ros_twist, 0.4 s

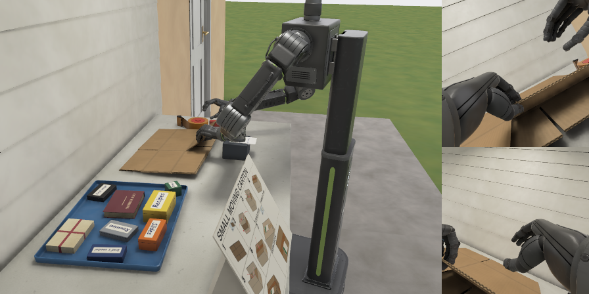R 495 -33 160, 45 70 -54, 61 19 76, 36, tips 12 15 104, 17 63 105, 3 64 105, -10 65 102, -23 66 92. L 469 94 86, 64 -22 -74, -77 -15 -62, 0, tips 11 -29 103, 18 -39 103, 4 -41 104, -11 -41 102, -24 -40 92. Base. Camera -266 1553 746, 37 -84 -40, -91 -41 1

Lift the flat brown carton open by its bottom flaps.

right_twist: {linear: {x: -0.070, y: 0.100, z: 0.106}, angular: {x: 0.09, y: 0.08, z: -0.03}}
right_gripper: {position: 0.036}
right_thumb: {thumb_x: 0.000, thumb_y: 0.000, thumb_z: 0.000}
right_index: {index_x: 0.000, index_y: 0.000, index_z: 0.000}
right_middle: {middle_x: 0.000, middle_y: 0.000, middle_z: 0.000}
right_ring: {ring_x: 0.000, ring_y: 0.000, ring_z: 0.000}
right_little: {little_x: 0.000, little_y: 0.000, little_z: 0.000}
left_twist: {linear: {x: 0.027, y: 0.003, z: 0.142}, angular: {x: -0.10, y: 0.54, z: 0.02}}
left_gripper: {position: 0.000}
left_thumb: {thumb_x: 0.000, thumb_y: 0.000, thumb_z: 0.000}
left_index: {index_x: 0.000, index_y: 0.000, index_z: 0.000}
left_middle: {middle_x: 0.000, middle_y: 0.000, middle_z: 0.000}
left_ring: {ring_x: 0.000, ring_y: 0.000, ring_z: 0.000}
left_little: {little_x: 0.000, little_y: 0.000, little_z: 0.000}
cmd_vel: {linear: {x: 0.000, y: 0.000}, angular: {z: 0.000}}
